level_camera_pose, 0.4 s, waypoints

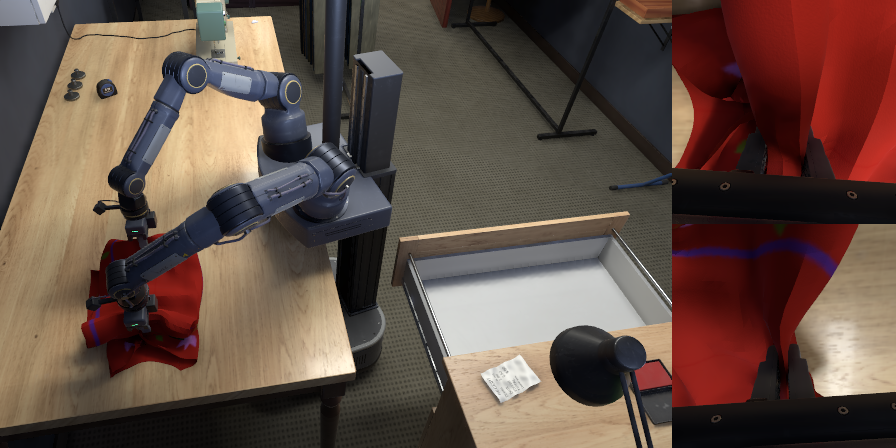R -484 1083 962, 2 99 -11, -18 11 98, 7. L -442 1134 753, -3 99 16, -19 -17 97, 27. Base. Camera 1980, 3 71 70, 100 -4 0
R379771490502599489482511598007 L389784438497599516481483597027 B500500500

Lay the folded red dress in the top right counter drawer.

R379771490502599489482511598005 L389784438497599516481483597042
